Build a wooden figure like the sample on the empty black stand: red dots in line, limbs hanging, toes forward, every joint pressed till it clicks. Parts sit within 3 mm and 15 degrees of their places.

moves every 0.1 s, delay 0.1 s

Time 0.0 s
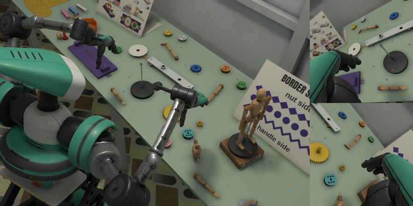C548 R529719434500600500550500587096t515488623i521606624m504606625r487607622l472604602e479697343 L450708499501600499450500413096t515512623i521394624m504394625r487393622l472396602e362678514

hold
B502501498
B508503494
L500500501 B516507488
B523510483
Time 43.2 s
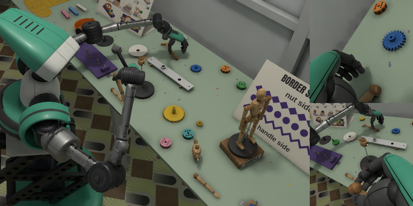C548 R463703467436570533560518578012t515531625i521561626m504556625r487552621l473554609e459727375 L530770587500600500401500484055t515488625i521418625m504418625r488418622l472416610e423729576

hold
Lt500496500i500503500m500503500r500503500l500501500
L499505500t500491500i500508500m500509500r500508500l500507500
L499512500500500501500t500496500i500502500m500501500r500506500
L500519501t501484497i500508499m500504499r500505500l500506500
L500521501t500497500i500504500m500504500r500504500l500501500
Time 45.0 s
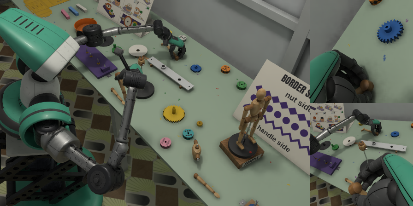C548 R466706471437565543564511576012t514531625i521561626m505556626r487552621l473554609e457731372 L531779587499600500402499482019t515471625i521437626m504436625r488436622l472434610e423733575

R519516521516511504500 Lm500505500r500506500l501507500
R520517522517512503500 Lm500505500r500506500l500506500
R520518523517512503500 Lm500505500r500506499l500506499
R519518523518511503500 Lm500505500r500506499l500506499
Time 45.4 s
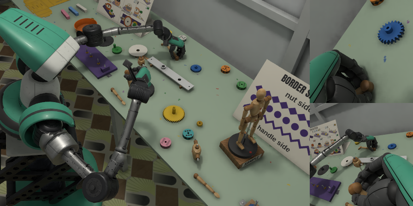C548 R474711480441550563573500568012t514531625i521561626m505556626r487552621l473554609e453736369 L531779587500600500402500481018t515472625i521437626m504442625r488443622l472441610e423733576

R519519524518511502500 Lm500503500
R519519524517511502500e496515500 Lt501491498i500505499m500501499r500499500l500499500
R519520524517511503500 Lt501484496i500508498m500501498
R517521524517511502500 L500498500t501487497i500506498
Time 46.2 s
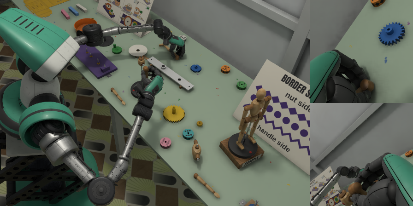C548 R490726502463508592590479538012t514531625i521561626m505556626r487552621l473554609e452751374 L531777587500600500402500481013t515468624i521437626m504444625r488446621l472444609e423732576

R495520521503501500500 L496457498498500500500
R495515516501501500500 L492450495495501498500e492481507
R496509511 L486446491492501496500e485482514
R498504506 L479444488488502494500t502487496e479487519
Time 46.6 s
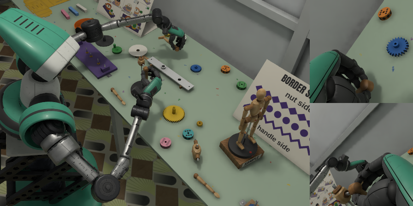C548 R489734511466502594591477534012t514531625i521561626m505556626r487552621l473554609e453762382 L529760586501600496402501482013t515469624i521438625m504444625r488446621l472444609e422726577

R499502503 L474445484485503492500t502485496i500510497m501504498e474492522
L470448481481503490500t502483495i500511496m501505498e468499524
L466453477477503489500i499512496e465506524
L462462474473504488500e458515524
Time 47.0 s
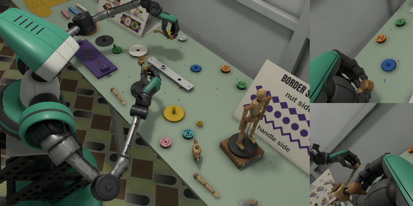C548 R489735512466503594591477534012t514531625i521561626m505556626r487552621l473554609e452765384 L519737579513596476402509484012t515468624i521438625m504444625r488446621l472444609e411722587

L458472471469505486500e451520524
L453484469467505485500e441524522
Rt501521493m500495497 L450495468466505486500e433522517
Re500497499 L450504470468505487500
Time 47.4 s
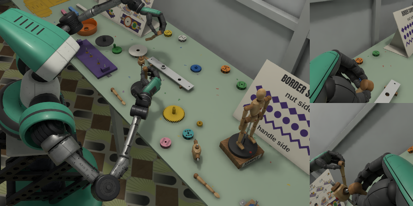C548 R489735512466503594591477534012t514531625i521561626m505556626r487552621l473554609e452765384 L502723566527574439404521483012t515468624i520438625m505444625r488446621l472444609e390730597

L451510472472505489500
L459515473477503491500
L469520474482502494500
L483523476488502497500
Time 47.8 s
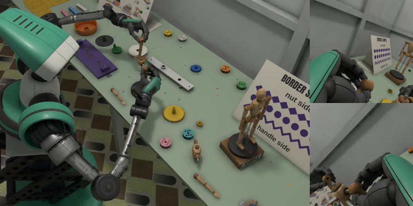C548 R489735512466503594591477534012t514531625i521561626m504556625r487552621l473554609e452765384 L480726550532537413407530478012t515468624i520438625m505444625r488446621l472444609e360731599

L495523478494501499500
L502518481
L503512485499501500500
L502506491
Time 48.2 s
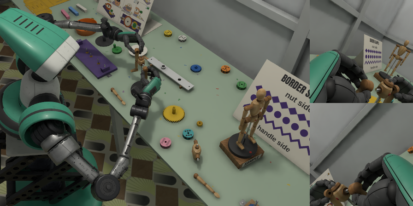C548 R489735512466503594591477534012t514531625i521561626m504556625r487552621l473554609e452765384 L478734541531529409407530477012t515468624i520438625m505444625r488446621l472444609e360734599

L501503496
hold
hold
R498499502 L500502497495497498500
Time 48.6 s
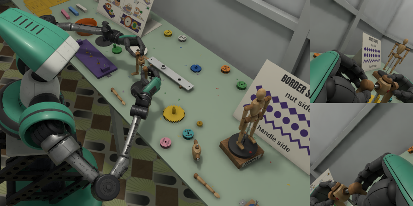C548 R489735512466503594591477534012t514531625i521561626m504556625r487552621l473554609e452765384 L479735539531528409407530478012t515468624i520438625m505444625r488446621l472444609e361735599

R497498505 L500504494490495496500
R497498507501500500500 L500505494490495496500
R498498507 L501503495493496497500
R497500508 L502501493496497498500
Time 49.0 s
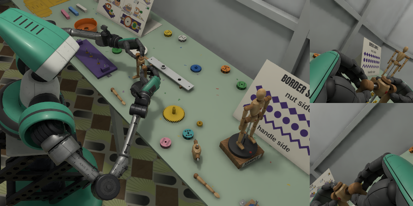C548 R488735514466502594591477534012t514531625i521561626m504556625r487552621l473554609e452767386 L479736537536517409410531470012t515468624i520438625m505444625r488446621l472444609e360743598

R496500509 L503500491498499499500
R497500506 L502499492e505508498
L502499494e504506499
R499499500
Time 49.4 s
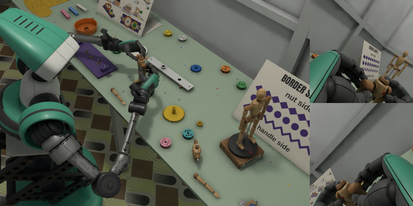C548 R487735517466502594591476533012t515531625i521561626m504556625r487552621l473554609e452771390 L480736535539513409411531466012t514468624i520438625m505444625r488446621l472444609e361748596

hold
hold
hold
R501500496 L498500501
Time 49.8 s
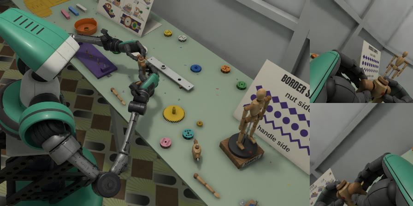C548 R487734518466502594591476533012t514531625i521561626m504555625r487552621l473554609e452771391 L480736534539513409411531466012t514468624i520438625m505444625r488446621l472444609e362749596

R503500493i499485494m500496498 L497500504
R503499492 L497500506
R502499493 L497500507
hold
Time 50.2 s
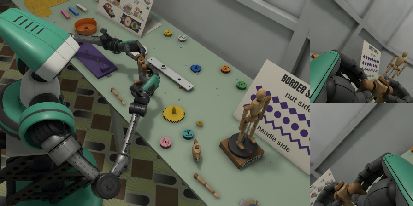C548 R488735515466502594591477533012t514531625i521561626m504555625r487552621l473554609e452769388 L480736535539513409411531467012t514468624i520438625m505444625r488446621l472444609e360749596

hold
R500500500
L500499500
L500499500500499500500
R500499501 L500498498503497501500
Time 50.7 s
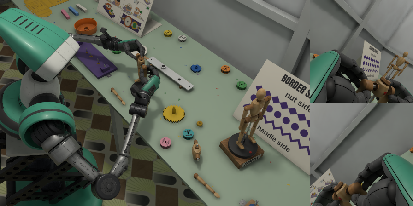C548 R488735514466502594591476533012t514531625i521561625m504555625r487552621l473554609e452768387 L479736537539513409411531467012t514468624i520438625m505444625r488446621l472444609e360749596

R499500502 L500497496505495502500
R499500502 L500496496504496502500
R499500502 L500498496
R498499505 L502500494
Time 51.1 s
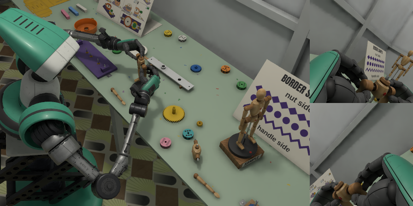C548 R488735515466502594591476533012t514531625i521561625m504555625r487552621l473554609e452769388 L479736535543518412412531464012t514468624i520438625m505444625r488446621l472444609e359742598

R497499508 L503500492
L502499494
hold
hold
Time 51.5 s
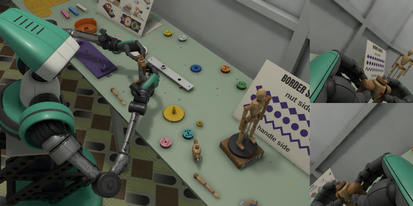C548 R487734518466502594591476533012t514531625i521560625m504555625r487552621l473554609e452771391 L480736533543519412412531463012t514468624i520438625m505444625r488446621l472444609e361741598

R500500500
hold
hold
R499500501
hold
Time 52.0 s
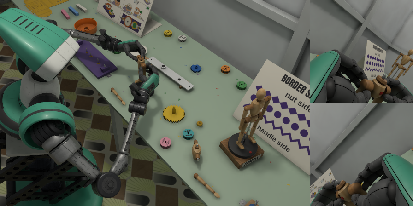C548 R487735518466502594591476533012t514531625i521560625m504555625r487552621l473554609e452771391 L480736533543519412412531463012t514468624i520438625m505444625r488446621l472444609e361741598

hold
hold
Rt500511497i500493498m500498499r501498499 Lt502491498i500506498m500503499
Rt499500500i500499500m500499500r500499500 Lt501500500i500501500m500501500
Rt500499500i500501500m500501500r500501500l500501500 Lt500501500i500499500m500499500r500499500l500499500
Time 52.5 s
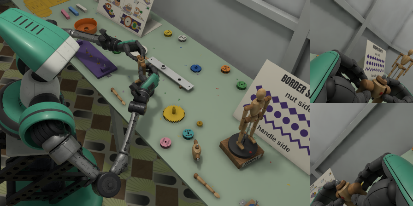C548 R487735518466502594591476533013t514530625i521561626m504556625r487552621l473554609e452772391 L480736533543519412412531463013t515469624i520438625m505444625r488446621l472444609e361741598

Rt500499500i500502500m500502500r500502500l500502500 Lt500501500i500498500m500498500r500498500l500498500
Rt500499500i500502500m500503500r500503500l500503500 Lt500501500i500498500m500497500r500497500l500497500
Rt500498500i500503500m500503500r500503500l500504500 Lt500502500i500497500m500497500r500496500l500496500
Rt500494499i500507500m500510500r500509500l500512500 Lt500508500i500492500m500488500r500491500l499488500
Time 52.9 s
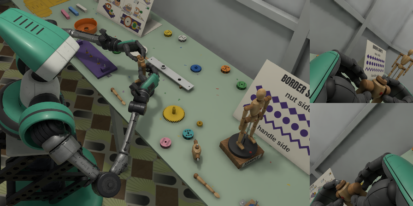C548 R487735518466502594591476533017t514528625i521563626m504558625r487555621l473556609e452772391 L480736533543519412412531463017t514471624i520435625m505441625r488444621l472441609e361741598

Rt500494499i500508500m500512500r500514500l500511500 Li500494500m500488500r500486500l499487500
Ri500505499r500513500l500509500 Lt500504500i500497500r500490500l500490500
Rt501499500i500502500r500509500l500508500 Lr500493500l501495500
Rr500504500
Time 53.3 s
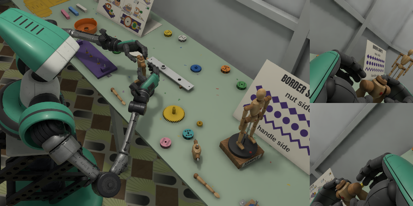C548 R487735518466502594591476533033t514522624i521571625m504570625r487569621l473569609e452772391 L480736533543519412412531463033t514478624i521429626m504429625r488431621l472428609e361741598

Lt501500500
R500500498 L499500502
R501500496 L498499505
R501498492499500500500 L496498508
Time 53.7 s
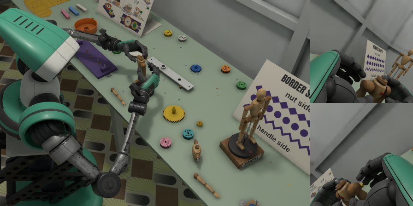C548 R487735517466502594591476533033t515523625i521571626m504571625r487571621l473573609e452771391 L480736534543519412412531463033t515478624i521429625m504429625r488428621l472427609e361741598

R501495488496500499500 L494497510
R501493487495500498500 L493496511
R500493489495500497500 L494496509e491504498
R499495492496500498500 L496497506
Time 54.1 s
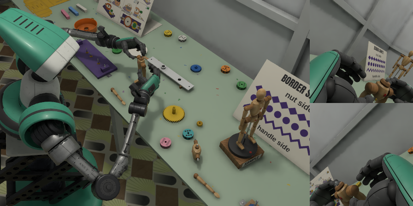C548 R487733513466507594591477534033t515523625i521571626m504571625r487571621l473573609e452767386 L478734538543519412412531464033t515478624i521429625m504429625r488428621l472427609e357741598

hold
hold
hold
R500500501t500504500i500496500m500497500r500498500l500498500 L500500499t500497500i500503500m500503500r500502500l500503500
R499500503t500506500i500494500m500495500r500496500l500495500 L501500498t500495500i500505500m500505500r500505500l500505500
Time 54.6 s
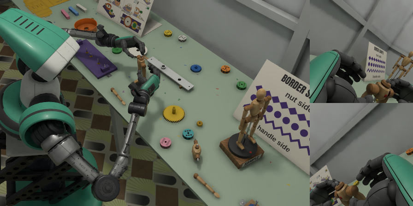C548 R487733511467510594591476535031t515524625i521570626m504570625r487571621l473573609e453764383 L477734538543519412412531464032t515477624i520430626m504430625r488429621l472427609e356742597

Rt500506500i500493500r500496500 L501500497i501505500m500505500l500505500
R499499502t500505500i500493500m500495500r500496500l500495500 Lt500496500i501506500m499505500r500505500l500505500
R499499502t500504500i500493500m500495500r500496500l500495500 L500499498t500496500i500506500m499505500r500505500l500505500
Rt500504500i500493500m500495500r500496500l500495500 L500499498t500496500i500506500m500505500r500505500l500505500
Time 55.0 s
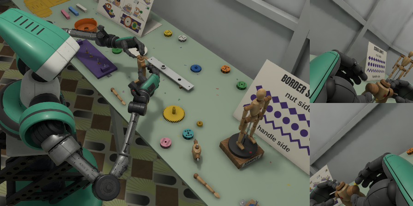C548 R487732512467511594591476535017t515531625i521561626m504563625r487566621l472566609e453765385 L478734538543519412412531464019t515471624i521437626m504437625r488435621l472434609e357742598

R499500502t500505500i500493499m500495500r500496500l500495500 L500499497t500496500i500506500m500505500r500505500l500505500e502504499
Rt500505500i500493499m500495500r500496500l500495500 L501500497t500496500i500506500m500505500r500505500l500505500e502505499
R499500503t500505500i500494500m500495500r500496500l500495500 L501500497t500496500i500506500m500505500r500505500l500505500e502500500
R499500503t499505500m500495500r500495500l500494500 L501499497t499496500i500506500m500506500r500505500l500505500
